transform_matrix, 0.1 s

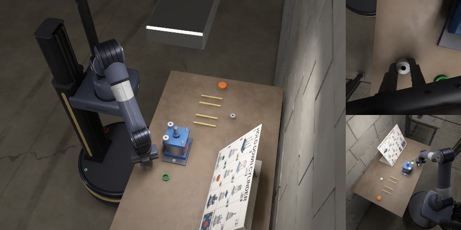R 372 -353 23, 0 0 -100, 87 49 0, 25. Base. Camera 755 -1036 1345, -21 58 -78, 96 27 -5
matrix: -0.491 0.871 0.001 0.372 0.871 0.491 0.003 -0.353 0.002 0.002 -1.000 0.023; gripper: 0.025
base: 0.000 0.000 0.000

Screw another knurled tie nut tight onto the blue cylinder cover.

matrix: -0.491 0.871 0.002 0.372 0.871 0.491 0.002 -0.353 0.000 0.003 -1.000 0.035; gripper: 0.012
